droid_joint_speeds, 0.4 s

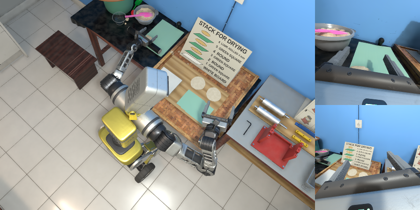R joints 33 54 43 140 -93 88 2, 340 -302 429, 92 40 -7, 40 -86 31, 110. L joints 13 23 20 83 -128 25 -34, 598 480 63, 98 12 -12, 12 -99 0, 100. Torso joints 285. Base. Camera -215 -386 1471, 29 26 -92, 73 -68 4

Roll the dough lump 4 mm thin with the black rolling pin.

[0.00, 0.00, 0.00, 0.00, 0.00, 0.00, 0.00, 0.00, -0.05, 0.12, 0.03, 0.19, -0.06, 0.32, 0.05, 0.09, 0.001, 0.000, 0.000, 0.000]
